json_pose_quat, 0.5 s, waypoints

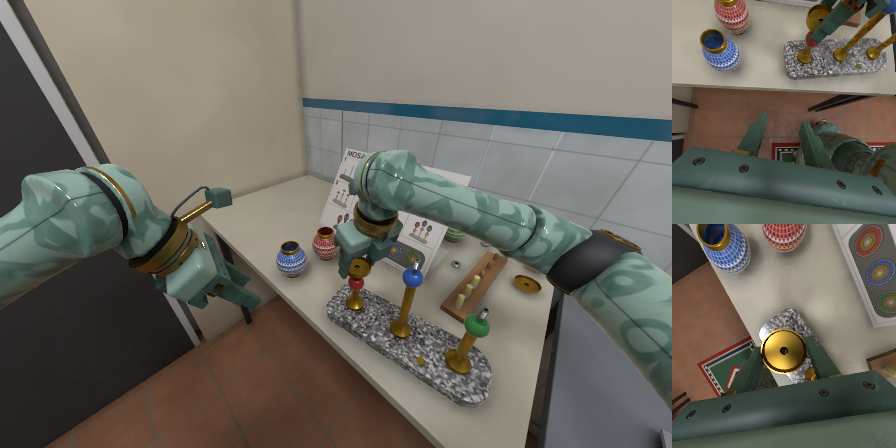R 547 -103 148, 24 10 -97, 40 -92 0, 57. L 484 97 180, 23 -45 -86, -89 -46 0, 45. Base. Head -8 32. Camera 215 -12 462, 84 -12 -53, -14 -99 0
{"right": {"position": [0.547, -0.103, 0.148], "rotation": [0.024, -0.971, -0.201, -0.129], "gripper": 0.057}, "left": {"position": [0.484, 0.097, 0.180], "rotation": [0.137, 0.825, -0.501, 0.222], "gripper": 0.045}, "base": [0.000, 0.000, 0.000], "head": [-0.139, 0.559]}

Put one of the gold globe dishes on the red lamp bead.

{"right": {"position": [0.548, -0.103, 0.128], "gripper": 0.047}}
